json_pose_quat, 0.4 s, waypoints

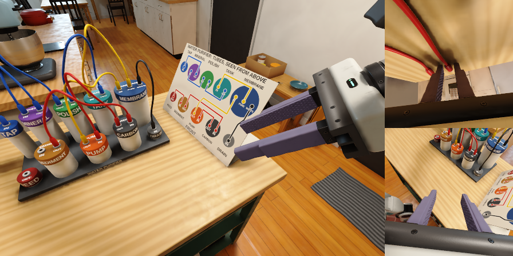R 366 -94 285, 24 68 -70, 95 -33 0, 56. L 364 884 17, -16 73 -67, -98 -22 0, 24. Base. Head 0 43. Camera 153 0 509, 73 0 -68, 0 -100 0
{"right": {"position": [0.366, -0.094, 0.285], "rotation": [0.225, -0.750, -0.535, -0.318], "gripper": 0.056}, "left": {"position": [0.364, 0.884, 0.017], "rotation": [0.256, -0.713, 0.570, 0.318], "gripper": 0.024}, "base": [0.000, 0.000, 0.000], "head": [0.001, 0.751]}

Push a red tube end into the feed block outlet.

{"left": {"position": [0.364, 0.884, 0.018], "rotation": [0.258, -0.710, 0.574, 0.316], "gripper": 0.000}}
